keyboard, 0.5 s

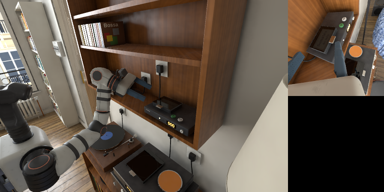R -25 283 567, 86 46 -22, -29 9 -95, 96. Camera 892, -3 44 90, 100 7 0

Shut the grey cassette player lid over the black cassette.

> a4 r3 w2
